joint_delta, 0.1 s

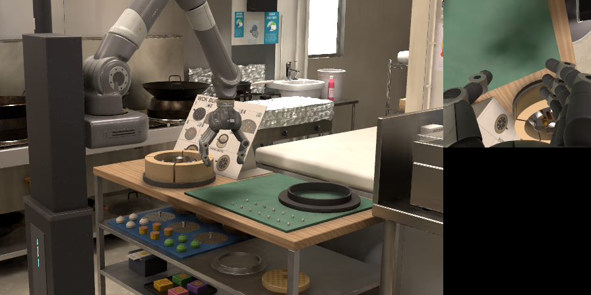R joints -12 34 -6 119 0 34 -166, 515 53 122, -3 1 -100, -91 41 3, 93, tips 0 -58 177, 30 58 179, 0 58 179, -30 58 179. Torso joints 884. Camera -743 -1750 632, 56 80 -21, 82 -57 1

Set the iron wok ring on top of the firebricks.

R610526554446425523561534t500483499i500517499m500517499r500516499 T499
